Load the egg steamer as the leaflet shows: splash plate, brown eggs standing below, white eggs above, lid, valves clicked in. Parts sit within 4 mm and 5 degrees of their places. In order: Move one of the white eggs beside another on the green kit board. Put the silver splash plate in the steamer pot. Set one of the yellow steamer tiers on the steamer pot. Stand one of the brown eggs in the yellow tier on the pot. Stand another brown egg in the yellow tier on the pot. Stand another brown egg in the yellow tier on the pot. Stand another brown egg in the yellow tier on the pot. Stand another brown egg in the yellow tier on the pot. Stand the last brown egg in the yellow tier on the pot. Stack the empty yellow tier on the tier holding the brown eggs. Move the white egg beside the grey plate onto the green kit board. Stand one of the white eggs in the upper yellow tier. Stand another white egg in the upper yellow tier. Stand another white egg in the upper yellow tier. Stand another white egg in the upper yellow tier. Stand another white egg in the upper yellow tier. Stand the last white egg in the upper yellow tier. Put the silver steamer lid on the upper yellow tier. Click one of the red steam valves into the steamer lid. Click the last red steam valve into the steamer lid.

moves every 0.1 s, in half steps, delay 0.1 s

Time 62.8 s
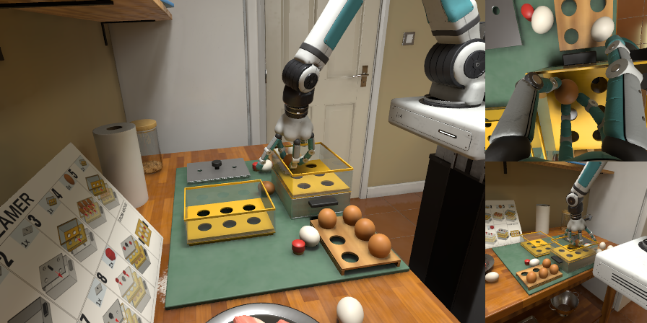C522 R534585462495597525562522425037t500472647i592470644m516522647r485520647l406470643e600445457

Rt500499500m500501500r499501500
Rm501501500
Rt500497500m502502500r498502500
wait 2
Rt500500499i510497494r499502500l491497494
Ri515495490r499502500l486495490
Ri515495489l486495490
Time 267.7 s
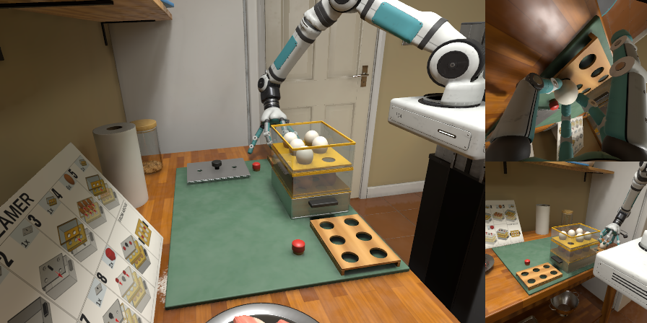C522 R530595523506582443497443418035t500475646i597469641m515521646r485521646l401468640e585473511

R511434471507512493500i495502503l505502503
R512426453511518487500
R515422441514524483500i497501501l503501501
R518422435514526481500
R518422433514526481500
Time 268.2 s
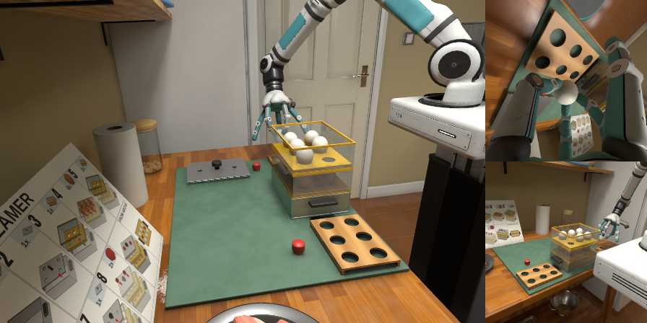C522 R533577512506586450477452415035t500475646i590471645m515521646r485521646l408470644e594455497

R516422435516526481500l503501501
R518422435516526481500
R518422435514526481500
R518424435514526481500
R516426435514526481500
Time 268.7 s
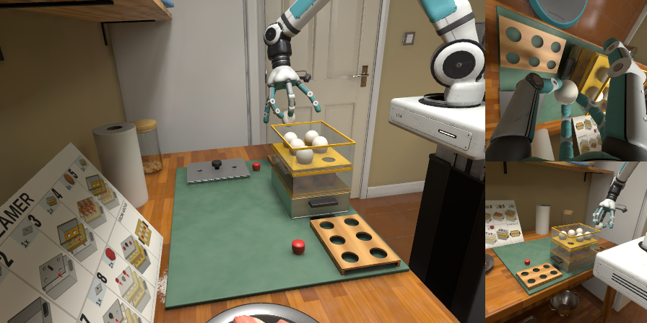C522 R537556494510592462448472419035t500475646i589471645m515521646r485521646l411471645e609441480

R518430435514526481500
R518438435514526483500
R518450433516526483500
R518470429515528485500m495491495
R518490427515528487500
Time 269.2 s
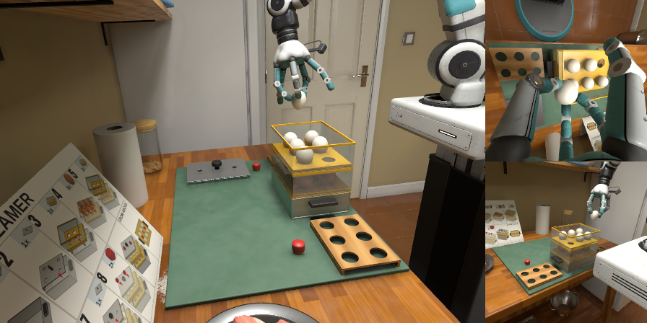C522 R542540475517595473426494433035t500475646i589471645m515521646r485521646l411471645e621436469

R518508427517528487500
R518518427517528489500
R520528427517528491500
R518534429519530492500
R518536429519530492500
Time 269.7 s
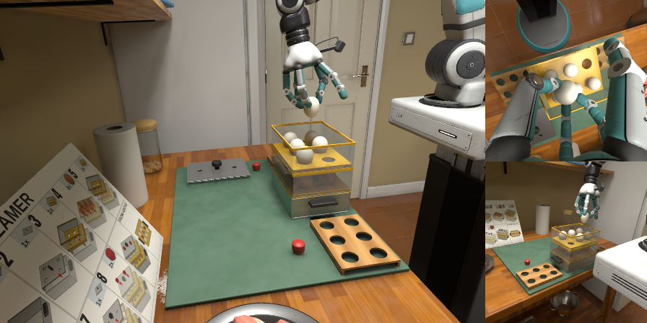C522 R547545455521597484411512456035t500475646i589471645m515521646r485521646l411471645e623436464

R518538429517528491500
R520540433517526493500
R517540443514524495500
R513538463508516497500
R509534485502508498500
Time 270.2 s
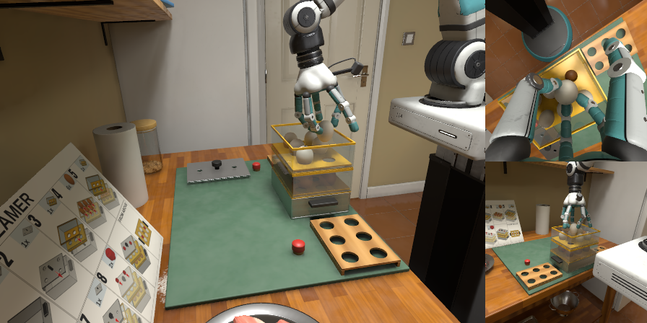C522 R552556437525597495405524482035t500475646i589471645m515521646r485521646l411471645e617437459

R506522499
R504510502
hold
hold
hold
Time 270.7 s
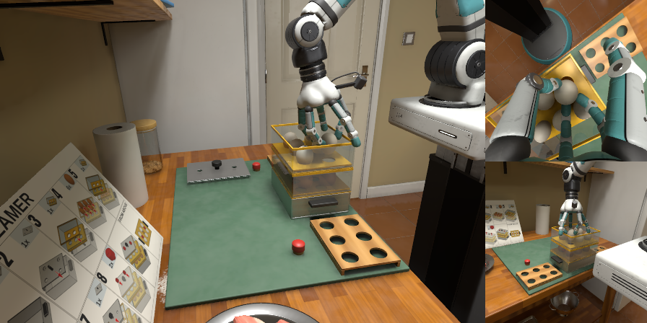C522 R552561436525597495404524484035t500475646i589471645m515521646r485521646l411471645e615438458

hold
R502498504
R501498506
R501498506
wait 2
R504510502
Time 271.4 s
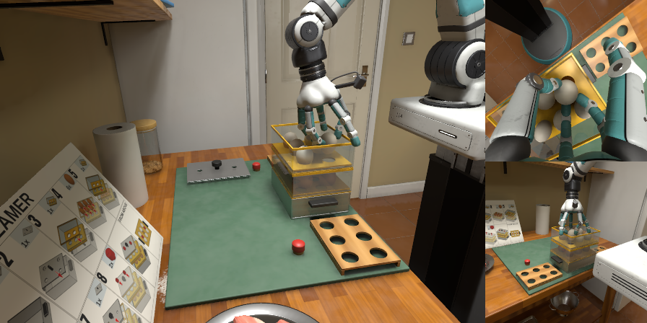C522 R552561436525597495404524484035t500475646i589471645m515521646r485521646l411471645e615438458

R506520501502500500500
R504522500m496491496r506493496
R504520500
R504518500
R504516502t500508497m496493497r504494497
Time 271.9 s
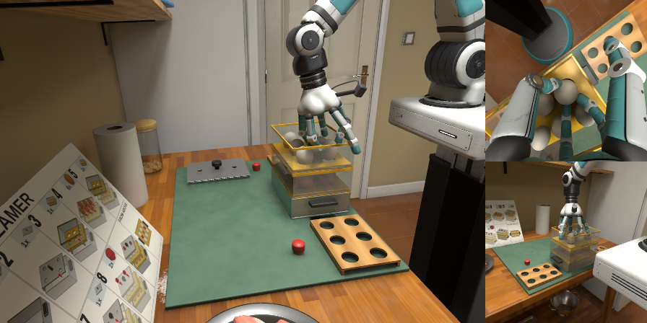C522 R553566436525597496404524484035t500475646i589471645m515520646r485521646l411471645e612439457

R504508502t500503499m499498499r501498499
Rt500499500m500501500r499500500
Rr499501500
Rm500501500
Rt500499500m501501500r499501500
Rt500497500i502499499m501502500r498502500l498499499
